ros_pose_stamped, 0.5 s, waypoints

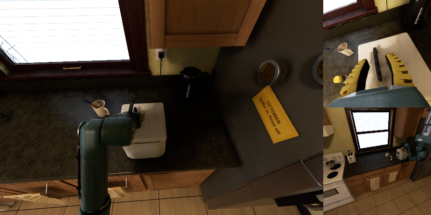R 239 438 258, 22 72 -66, 96 -29 0, 47. Base. Camera 227 73 702, 23 61 -75, 94 -35 0
pose: {position: {x: 0.2386, y: 0.4378, z: 0.2585}, orientation: {x: -0.731, y: -0.543, z: -0.331, w: 0.246}}
gripper: {position: 0.0473}
base: {forward: 0.0000, left: 0.0000, turn_left: 0.000}

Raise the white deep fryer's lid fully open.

pose: {position: {x: 0.2422, y: 0.4471, z: 0.2505}, orientation: {x: -0.732, y: -0.544, z: -0.328, w: 0.246}}
gripper: {position: 0.0464}
base: {forward: -0.0005, left: 0.0002, turn_left: 0.000}
